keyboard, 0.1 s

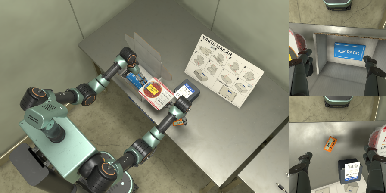R 116 1726 634, -9 99 14, -68 -17 72, 126, tips 0 -75 145, 12 74 147, -12 74 147. L -113 1727 872, 14 99 -10, -69 17 71, 126, tips 0 76 145, 12 -73 146, -12 -73 147. Base. Camera 2672, -3 92 40, 100 4 0

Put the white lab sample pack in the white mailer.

L> index 0 -1 -1 middle 0 -1 -1 B 0 1 0.0
